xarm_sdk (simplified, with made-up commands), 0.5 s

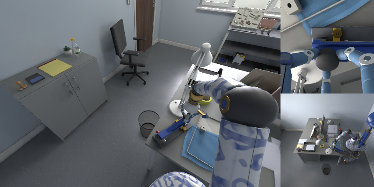R 524 160 115, 0 -3 -100, -55 84 -2, 35, tips 0 -25 144, 20 15 143, -25 12 145. Base. Head 31 46. Camera 7 193 764, 60 36 -72, 52 -85 0
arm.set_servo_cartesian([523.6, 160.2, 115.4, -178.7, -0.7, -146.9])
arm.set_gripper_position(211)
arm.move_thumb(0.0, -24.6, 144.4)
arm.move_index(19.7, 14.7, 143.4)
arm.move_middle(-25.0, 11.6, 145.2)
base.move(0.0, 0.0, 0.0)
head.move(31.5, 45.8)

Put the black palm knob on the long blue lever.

arm.set_servo_cartesian([523.2, 160.4, 121.6, -178.8, -1.2, -147.0])
arm.set_gripper_position(124)
arm.move_thumb(0.0, 15.6, 117.9)
arm.move_index(-23.8, -14.3, 101.0)
arm.move_middle(24.1, -13.7, 101.0)
base.move(0.1, 0.0, 0.0)
